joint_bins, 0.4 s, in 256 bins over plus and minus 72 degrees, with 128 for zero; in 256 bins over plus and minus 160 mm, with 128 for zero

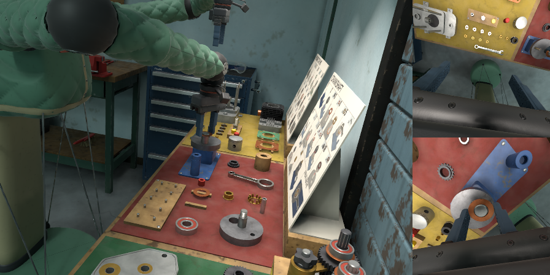R joints 100 39 -108 116 -88 76 -69, 677 -97 109, 0 0 -100, -59 -81 0, 45. L joints 108 54 -87 120 -72 100 -113, 635 226 362, 0 0 -100, 0 -100 0, 110. Torso joints 684. Base. Camera 847 -1135 475, -15 93 -35, 97 20 11

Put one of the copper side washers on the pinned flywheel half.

127 128 128 128 127 128 128 90 128 128 128 128 128 128 128 255 128 128 128 128
